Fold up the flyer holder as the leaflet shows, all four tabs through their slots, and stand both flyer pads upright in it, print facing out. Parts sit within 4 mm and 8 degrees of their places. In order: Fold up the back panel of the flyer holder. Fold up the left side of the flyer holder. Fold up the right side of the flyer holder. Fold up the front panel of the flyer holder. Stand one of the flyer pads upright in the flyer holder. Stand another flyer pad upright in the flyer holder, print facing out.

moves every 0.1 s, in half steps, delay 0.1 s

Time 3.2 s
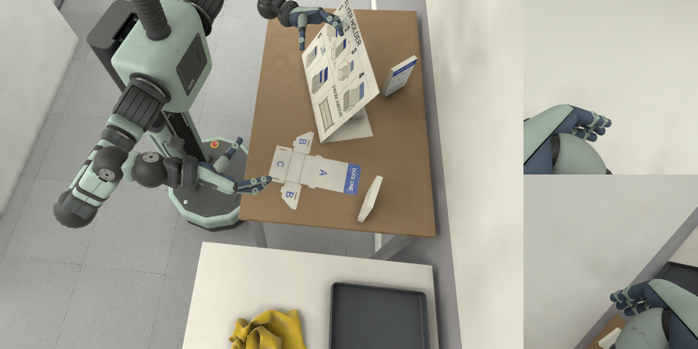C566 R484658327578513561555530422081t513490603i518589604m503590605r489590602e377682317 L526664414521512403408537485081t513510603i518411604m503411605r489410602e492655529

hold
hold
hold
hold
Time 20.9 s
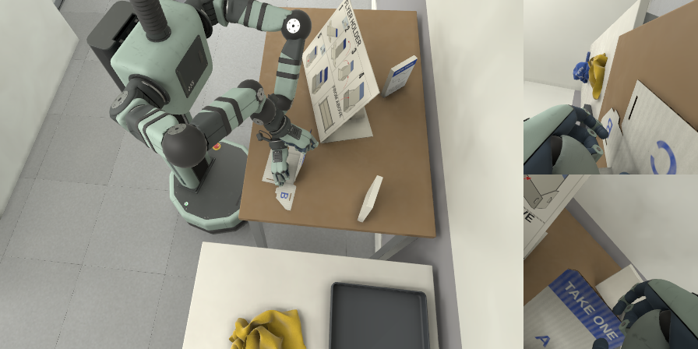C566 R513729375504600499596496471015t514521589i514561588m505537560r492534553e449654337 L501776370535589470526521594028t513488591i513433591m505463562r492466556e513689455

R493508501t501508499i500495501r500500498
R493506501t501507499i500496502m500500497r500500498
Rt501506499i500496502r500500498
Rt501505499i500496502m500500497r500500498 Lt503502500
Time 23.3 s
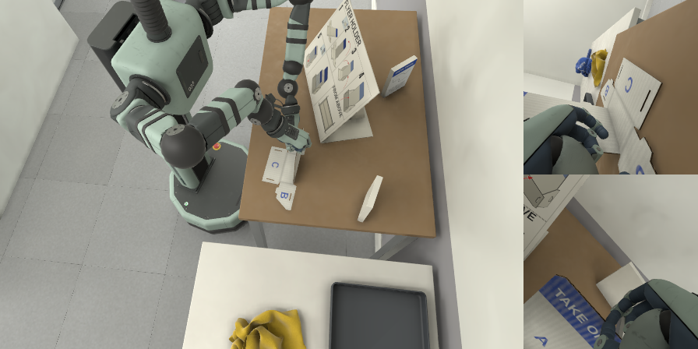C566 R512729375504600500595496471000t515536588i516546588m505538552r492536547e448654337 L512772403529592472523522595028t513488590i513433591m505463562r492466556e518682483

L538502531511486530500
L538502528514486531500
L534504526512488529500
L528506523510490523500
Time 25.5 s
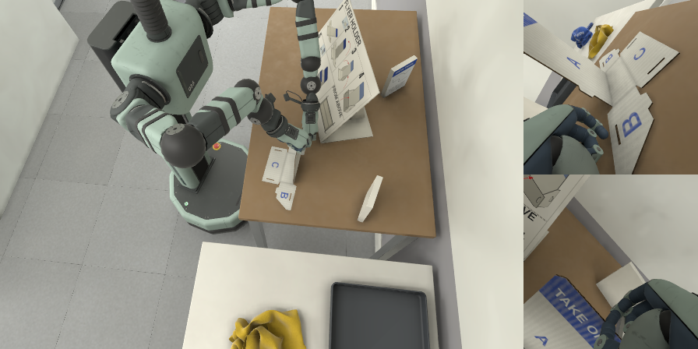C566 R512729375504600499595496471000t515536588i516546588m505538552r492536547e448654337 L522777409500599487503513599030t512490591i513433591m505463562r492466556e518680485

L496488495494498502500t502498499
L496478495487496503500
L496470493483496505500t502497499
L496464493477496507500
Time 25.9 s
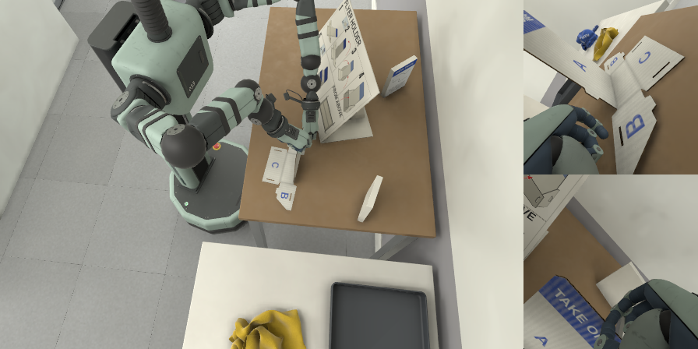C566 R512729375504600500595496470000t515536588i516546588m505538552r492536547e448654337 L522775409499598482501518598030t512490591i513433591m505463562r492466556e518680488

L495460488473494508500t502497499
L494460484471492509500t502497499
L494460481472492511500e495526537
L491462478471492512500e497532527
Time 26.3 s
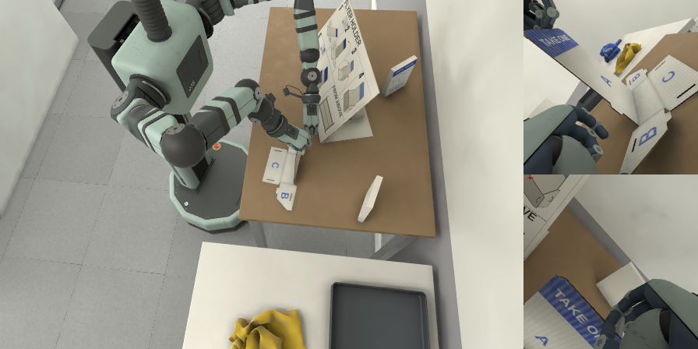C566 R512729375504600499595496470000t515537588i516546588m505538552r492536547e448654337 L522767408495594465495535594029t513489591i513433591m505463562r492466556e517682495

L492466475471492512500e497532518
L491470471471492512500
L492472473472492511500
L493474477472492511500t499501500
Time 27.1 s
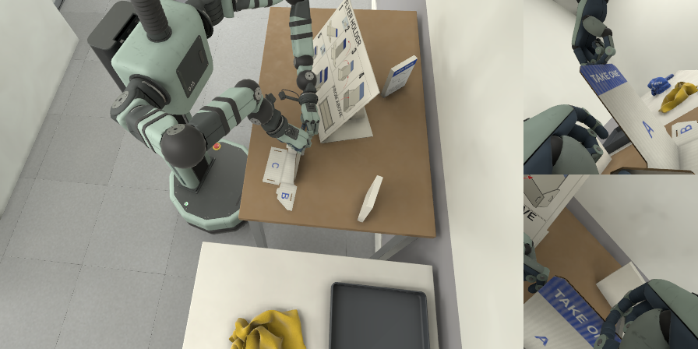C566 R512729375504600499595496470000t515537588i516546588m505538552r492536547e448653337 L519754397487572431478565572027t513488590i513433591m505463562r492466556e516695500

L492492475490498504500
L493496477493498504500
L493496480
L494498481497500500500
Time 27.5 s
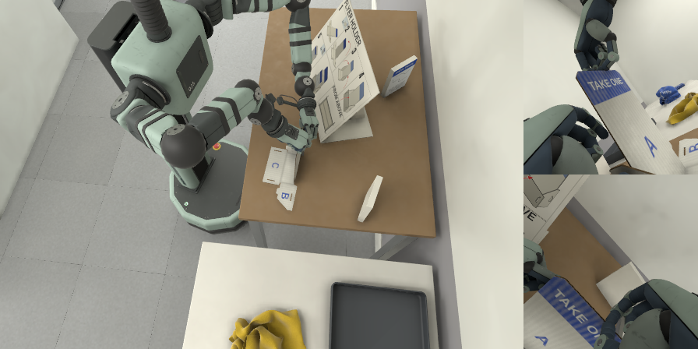C566 R512729375504600500595496471000t515537588i516546588m505538552r492536547e448653337 L518753391485566426474569567028t513488590i513433591m505463562r492466556e516698496

L494498484
hold
L499500498
L501498510t501500500
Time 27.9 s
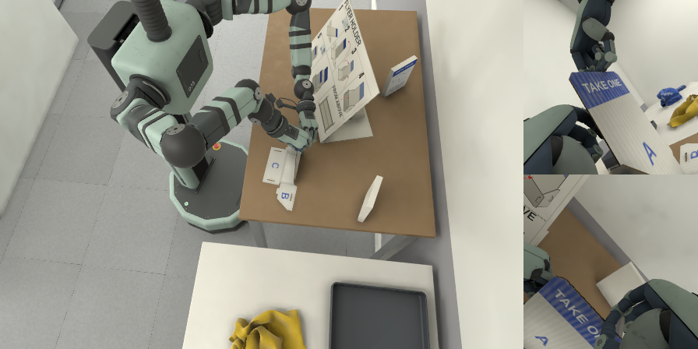C566 R512729375504600499595496471000t515537588i516546588m505538552r492536547e448653337 L517752389485565426474570567029t512489590i513433591m505463562r492466556e516699494

L506496524
L509492537504498502500
L509486543508496503500
L507478542517490507500
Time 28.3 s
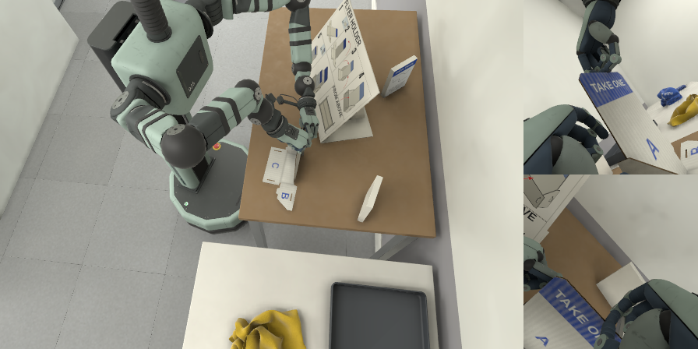C566 R512729375504600500596496471000t515537588i516546588m505538552r492536547e448653337 L518752393485566426473569567028t513489590i513433591m505463562r492466556e516697498

L503470537524486509500
L502464536526484509500
L501460534529482509500
L502460533531480510500e481434533
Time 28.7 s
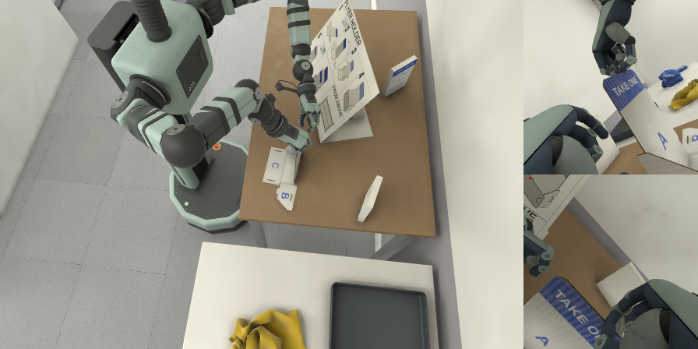C566 R512729375504600500596496471000t515537588i516546588m505538552r492536547e448653337 L520746402488576436463557574028t513489590i513433591m505463562r492466556e514685507

L501460531532480509500
L500462527531480508500
L500462524529478506500
L496464517530476503500
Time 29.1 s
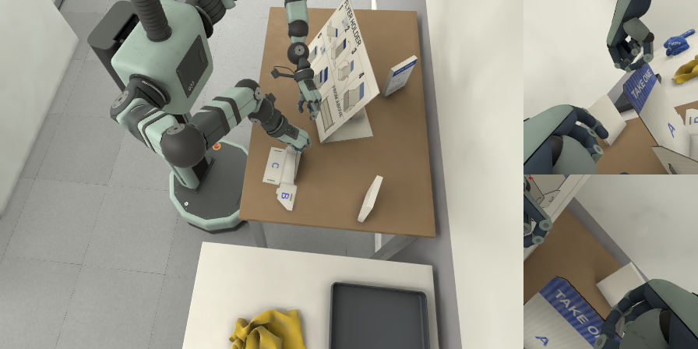C566 R512729375504600499595496471000t515537588i516546588m505538552r492536547e448653337 L520738409490587453448536578028t513489590i513433591m505463562r492466556e509671513

L492468509530476503500
L493470504530476503500
L492470499528476502500
L492470497528476499500
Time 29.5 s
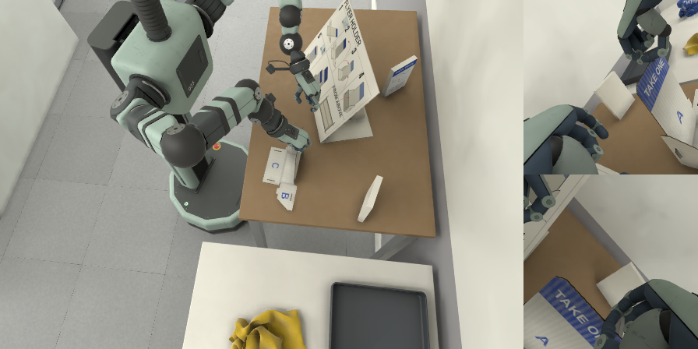C566 R512729375504600500596496471000t515537588i516546588m505538552r492536547e448653337 L519732413494595471434518573028t513489590i513433591m505463562r492466556e506654505

L490472498528476499500
L490474498527476497500
L493476498524478497500
L494482500517482498500
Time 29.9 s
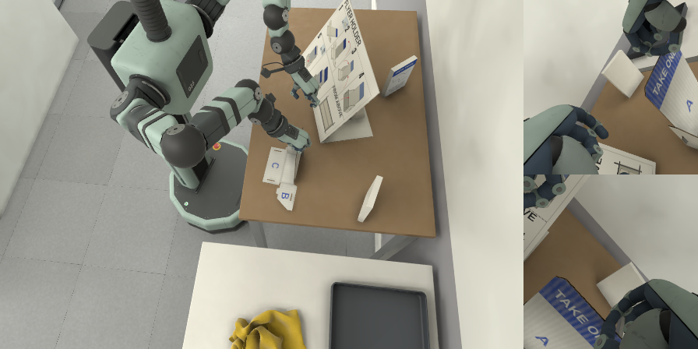C566 R512729375504600500596496471000t515537588i516546588m505538552r492536547e448653337 L518726413498600491422504563028t513489590i513433591m505463562r492466556e499638488

L494488500511488498500
hold
hold
hold
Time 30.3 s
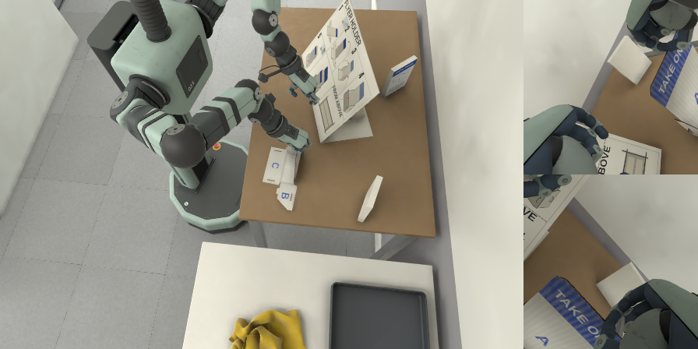C566 R512729375504600500596496471000t515537588i516546588m505538552r492536547e448653337 L517724413500600500417500555028t513489590i513433591m505463562r492466556e494632480

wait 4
Rt501506497i501495499m500500501r500500501
Rt499494502i499505502m500499504r500499504
Rt497481504i497517504m500498507
Rt497477503i497521503m500500506r500498506 L500500500
Rt498481502i496523504m500500504r500499506
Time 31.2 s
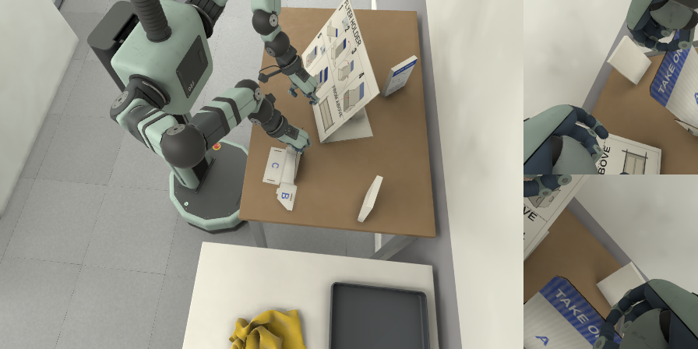C566 R512729375504600500596496471000t515532590i516548588m505536556r492535550e448653337 L517724413500600500417500556028t513489590i513433591m505463562r492466556e494632480

Rt500488500i497519502m500501504
Rt500495499i497514502m500500503r500500502
Ri499504501
Ri501496500
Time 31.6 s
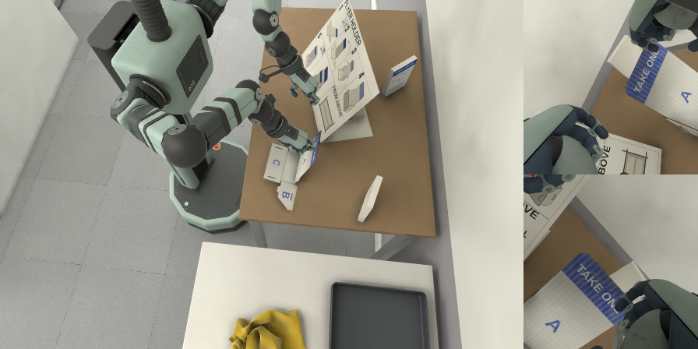C566 R512730375503600499596497471030t513512591i512573591m505537562r492534555e449654337 L517724413500600500417500556028t513489590i513433591m505463562r492466556e494633480

R497494503i501493500
R496488501
R496480498500498500500
R491476487500492500500 L497500500
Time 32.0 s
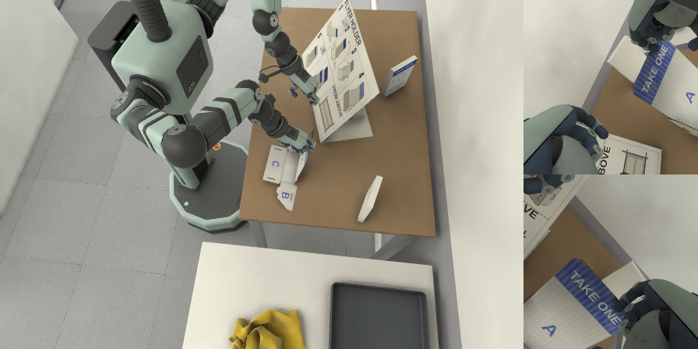C566 R511729375503600499596497471028t513512590i513568591m505537562r492534555e448653337 L517724413500600500417500556028t513489590i513433591m505463562r492466556e494632480

R482474471502484499500
R469476453502476499500e428522433
R461482438503468500500
R460492434504464499500 L495500494
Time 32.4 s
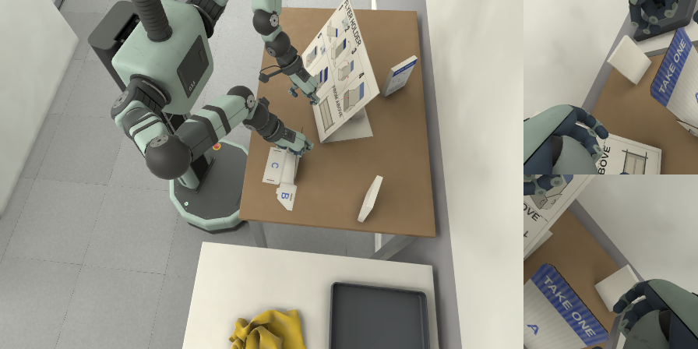C566 R508724369503600500598497482028t513512590i513568591m505537562r492534555e438654329 L517724413500600500417500556028t513489590i513433591m505463562r492466556e494632480

R466502437503462497500 L493502483
R475514447503462497500 L487504467500498500500
R486528457503462497500 L483506451
R494540463500462497500 L480508441500498500500
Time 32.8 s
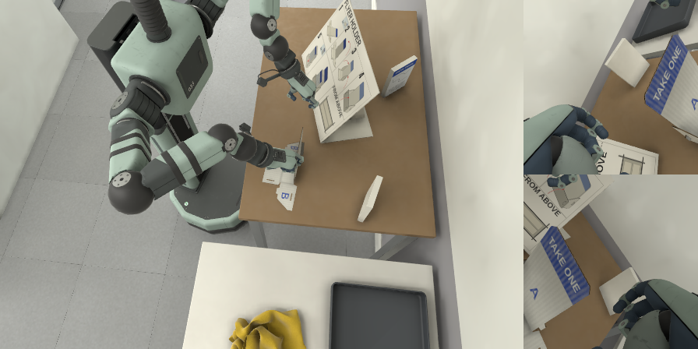C566 R501725355504600504600496509028t513512590i513568591m505537562r492534555e418664316 L516724409500600500417500555028t513489590i513433591m505463562r492466556e493632475

R498546467500462497500 L477508435
R499550472502462496500 L477508435499498498500
R501554477502462496500 L478512439
R502562485502462496500 L483516451e496524447
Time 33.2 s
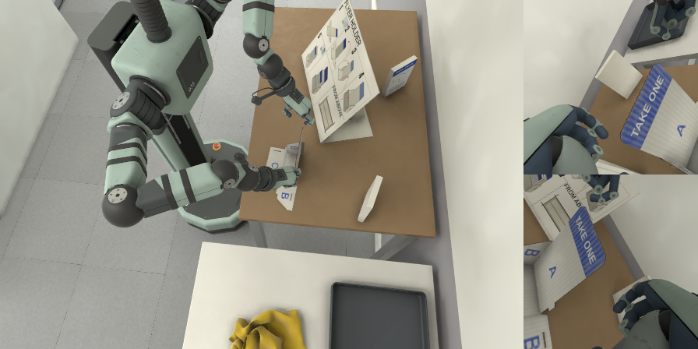C566 R501734348504600506593494536028t513512590i513568591m505537562r492534555e413672312 L512726395500600501416500554028t513489590i513433591m505463562r492466556e490634460

R506570492502462496500 L487518464
R509574498500462494500 L493518477498498501500
R508574501500462494500 L495518488
R508576501502462496500 L496516495
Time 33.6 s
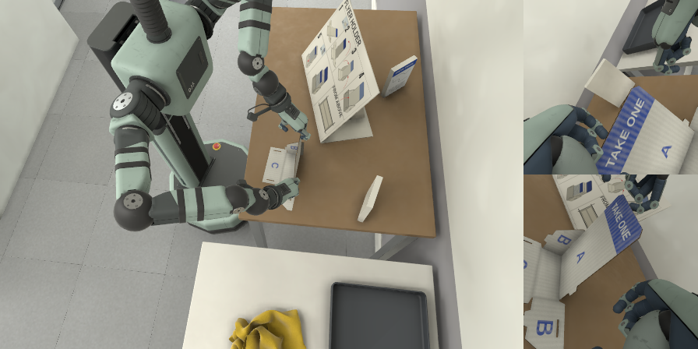C566 R502749345505599509579491561028t513512590i513568591m505537562r492534555e418678312 L509730386500600500415500553028t513489590i513433591m505463562r492466556e489638451

R507576499502464496500e553540512 L497514500
R507572499500466494500 L500512503
R507568499500468494500 L498512504
R506556500500474494500
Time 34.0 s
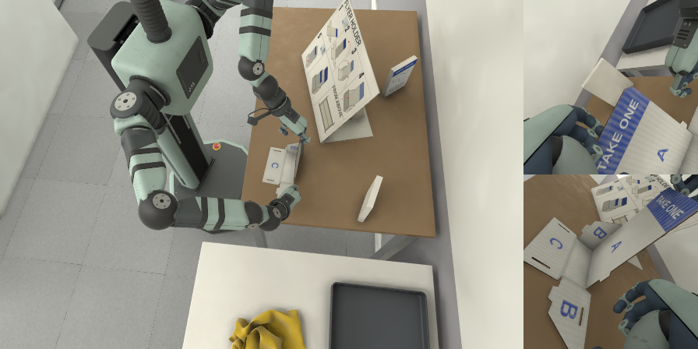C566 R504766344506599511559488580028t513512590i513568591m505537562r492534555e428686315 L509733385500600500415501553028t513489590i513433591m505463561r492466556e490639449

R504544502500484497500 L497512505501502502500
R501530502 Lm500500502
R498520501500498500500
R498512501
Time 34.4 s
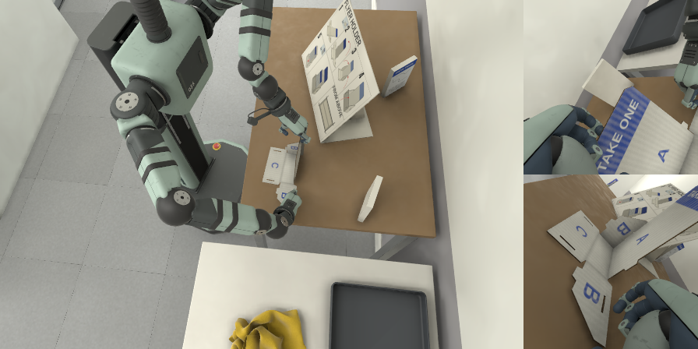C566 R505776344506599513547486587028t513512590i513568591m505537562r492534555e435691318 L509733385501600499415501553028t513489590i513433591m505463561r492466556e490639449

R501508502 Lm500500503
hold
hold
hold
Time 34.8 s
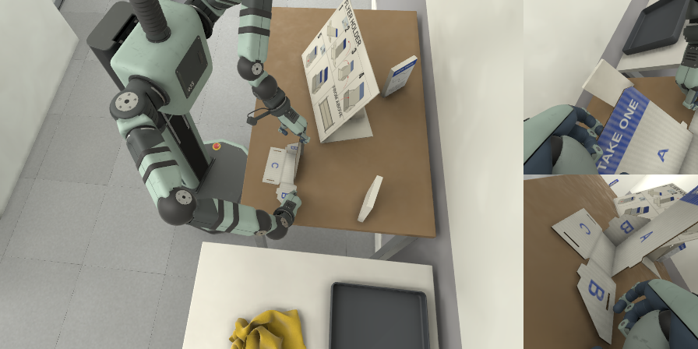C566 R505777344507599512547486587028t513512590i513568591m505537562r492534555e436692318 L509733385501600499415502553028t513489590i513432591m505464562r492466556e490639448

R505504509
R509500516
R509500519
R506500519t500499501
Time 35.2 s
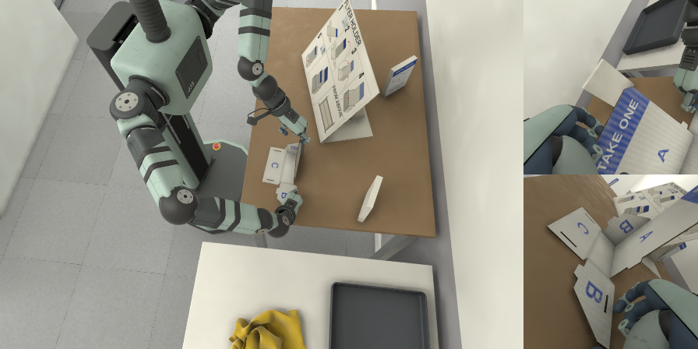C566 R506777346506599512547486587028t513512590i513568591m505537562r492534555e437692319 L509733385501600499415502553028t513489590i513433591m505464562r492466556e490639449

R502500514
R499500511
R501500510 Lm499500502
R501496510503502500500t501501500
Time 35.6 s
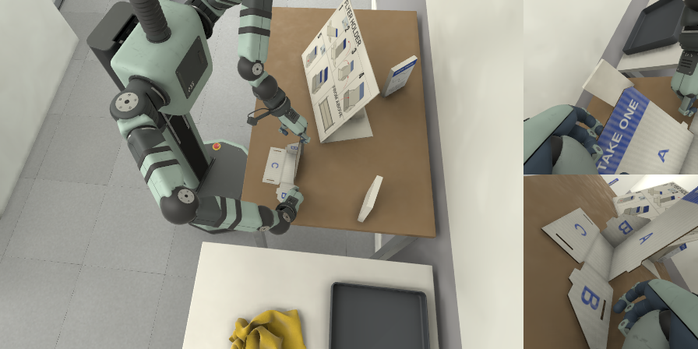C566 R507777347507599512547486587029t512510591i513568591m505537562r492534555e438692319 L509733385502600499415502553028t513489590i513433591m505464562r492466556e490639449

R501492507504502499500
R501488507506502498500
R501478507511502498500t502503499
R501470507517504495500
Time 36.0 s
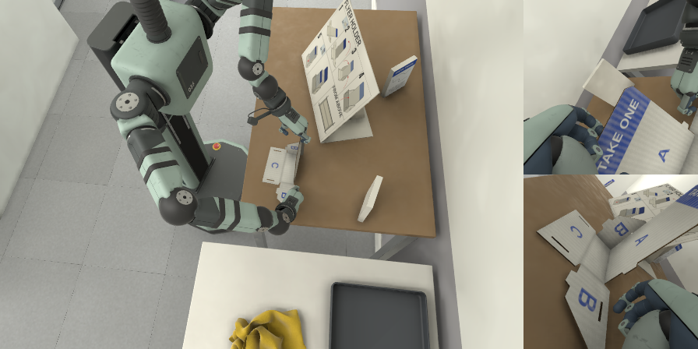C566 R507775348508599515548483586030t512509592i513568591m505537562r492534555e436692318 L509733385501600499415502553028t513489590i513433591m505464562r492466556e490639449

R502464509523506496500t502504498
R503462513527508495500 Lm500499503
R505460517529508493500
R504460520530508495500t502503499
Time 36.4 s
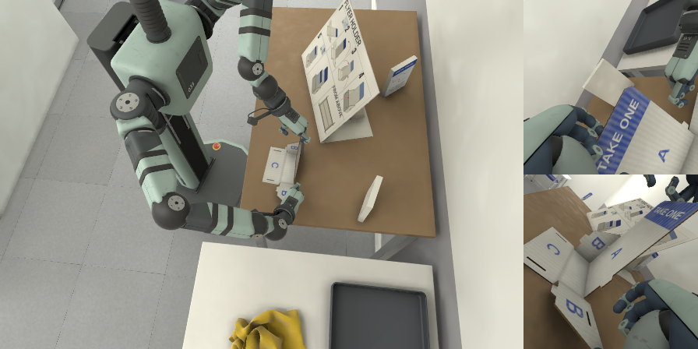C566 R508768349512594531551467579028t513511590i513568591m505537562r492534555e432693316 L509733385502600499415502553028t513489590i513433591m505464562r492466556e490639449

R506462524530508495500 Lm500499502
R507466526531508496500
R507470529531508496500
R508470525531508496500t500499500 Lm501500502
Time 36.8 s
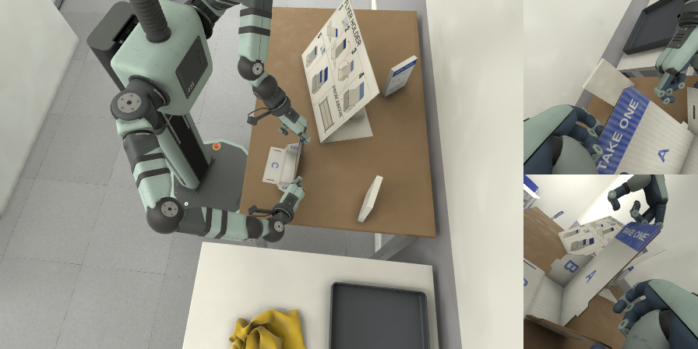C566 R509760354517585550554449567026t514514590i513568591m505537562r492534555e427697315 L509733385501600499415502553029t513489590i513432591m505463562r492466556e490639449

R507474523529508496500t499498501
R506478524526508496500
R507484526521506497500 Lm500500502
R508488527517504498500
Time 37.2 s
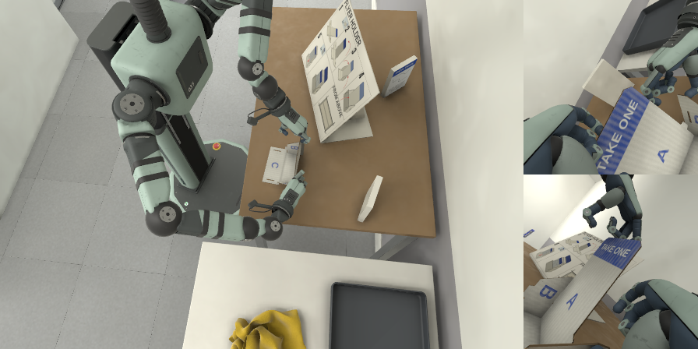C566 R511754359522573565556436553027t513512590i513568591m505537562r492534555e424704315 L509733385501600499415502553029t513489590i513432591m506463562r492466556e490639449

R509490529513502499500
R508492527510502499500e501522507
R506496524507502499500
R503498521504502499500
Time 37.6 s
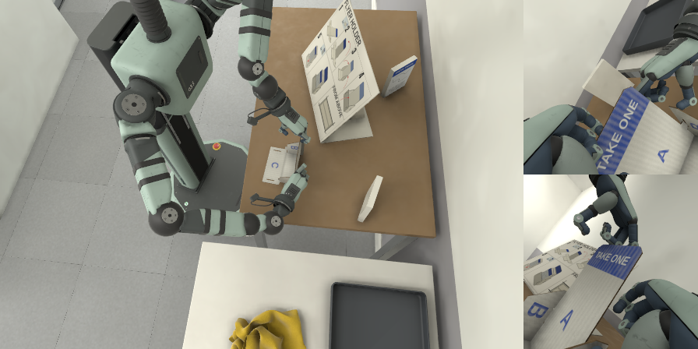C566 R512752365524566571556431545027t513512591i513568591m505537562r492534555e424708316 L509733385501600499415501553029t513489590i513432591m506463562r492466556e490639449

R504498520 Lm499500502
R505498517
hold
R500500503
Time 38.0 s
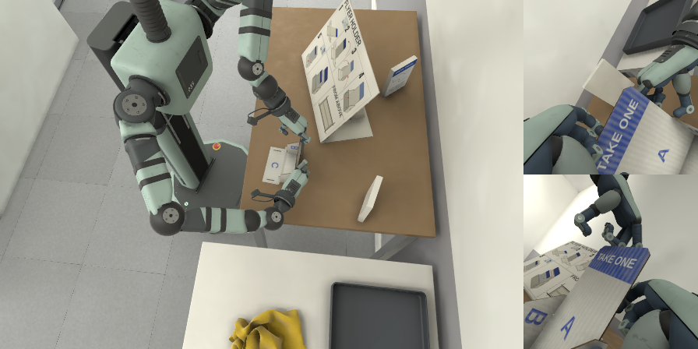C566 R513752368525565571557430544028t513511591i513568591m505537562r492534555e425709317 L509733385502600500415502553028t513489590i513432591m505463562r492466556e490639449

R496500493
R493498477
R488496460
R482498455 Lm500500501
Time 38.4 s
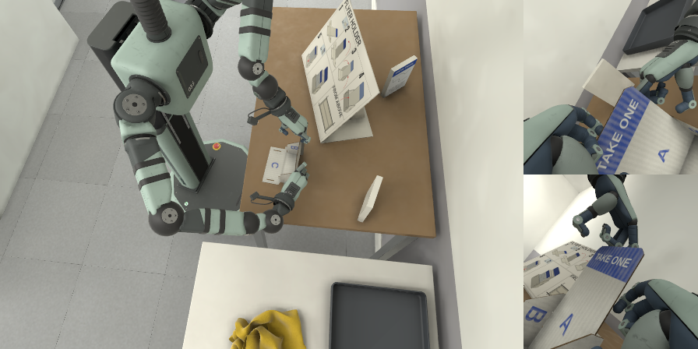C566 R512752364524565572556430544028t513512591i513568591m505537562r492534555e424709316 L509733385501600499415502553028t513489590i513432591m505464562r492466556e490639449

R466502458498500501500
R448506465497502503500
R429512485494504505500 L495510504
R415522506489506509500
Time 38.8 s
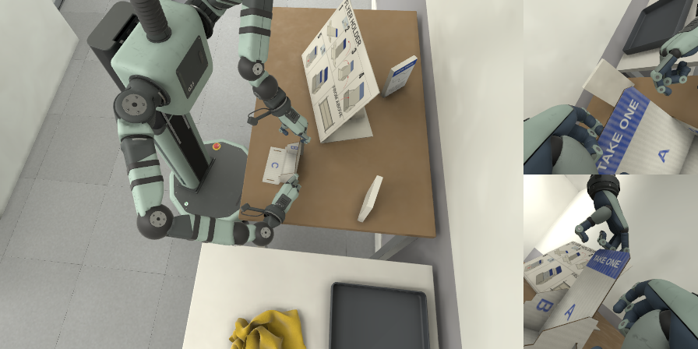C566 R504753356525567570558432545028t513512591i513568591m505537562r492534555e418707314 L509733385501600499415501553028t513489590i513432591m505464562r492466556e490639449

R419528529484510512500
R432532544479512516500e441482493 Lm500500502
R456532552476514518500
R478528554475516517500
